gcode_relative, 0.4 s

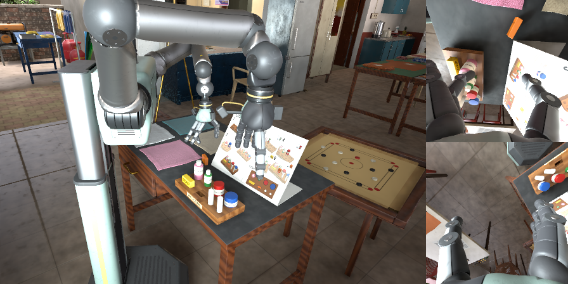R 410 -436 1219, 0 0 -100, 0 100 0, 126, tips 0 -75 145, 23 74 147, 0 74 147, -23 74 147. L 357 157 982, 7 -11 -99, 83 56 -1, 86, tips 0 56 145, 23 -102 130, 0 -48 147, -23 -103 129. Base. Camera 230 -1044 1565, 11 89 -45, 99 -11 4

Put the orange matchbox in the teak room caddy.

T2 G91 G1 X4.2 Y24.9 Z-11.8 A-3.4 B-2.8 C-4.4 S56.8
T2 M100 (thumb) 0.0 -10.0 0.2
T2 M100 (middle) 0.0 13.7 0.0
